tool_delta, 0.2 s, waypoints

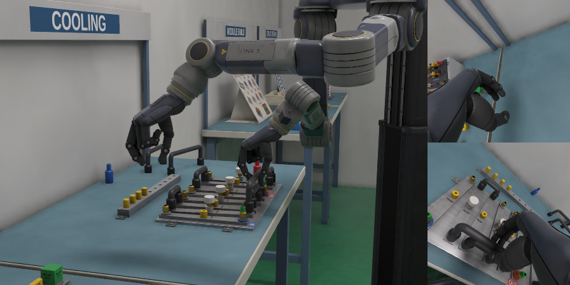R 107 347 1449, -1 100 1, -97 -1 26, 12, tips 15 31 124, 24 59 125, 7 58 125, -10 42 58, -22 41 52. L -130 243 1178, 0 100 0, 97 0 24, 26, tips 15 -26 124, 24 -67 126, 7 -68 126, -9 -40 65, -22 -38 59. Base. Camera 440, 0 18 98, 100 0 0

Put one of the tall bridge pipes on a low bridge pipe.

R500501500500500499501t500499500i500501500m500501500r500499500l500500500 L500500500500500500501t500499500m500500500r500500500l500500500 B500500500
